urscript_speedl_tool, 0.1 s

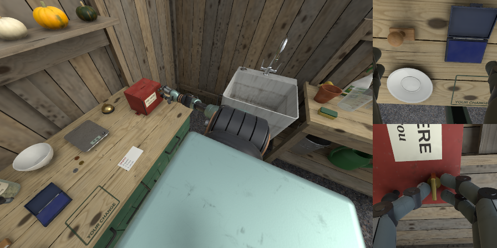R -178 535 736, -88 0 48, 0 -100 -1, 12, tips 0 -14 146, 12 15 147, -12 15 147. L -643 490 1, 0 100 0, 48 0 88, 126, tips 0 75 145, 12 -74 147, -12 -74 147. Camera 654, 0 77 63, 100 0 0

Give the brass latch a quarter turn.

speedl(in_tool([-0.001, -0.001, 0.009, 0.00, 0.00, 0.00]), a=5) # right
rq_move(249) # right
set_thumb([0.000, 0.019, 0.001]) # right
set_index([0.000, -0.018, 0.002]) # right
set_middle([0.000, -0.018, 0.002]) # right
speedl(in_tool([0.000, 0.000, 0.000, 0.00, 0.00, 0.00]), a=5) # left
rq_move(0) # left
set_thumb([0.000, 0.000, 0.000]) # left
set_index([0.000, 0.000, 0.000]) # left
set_middle([0.000, 0.000, 0.000]) # left
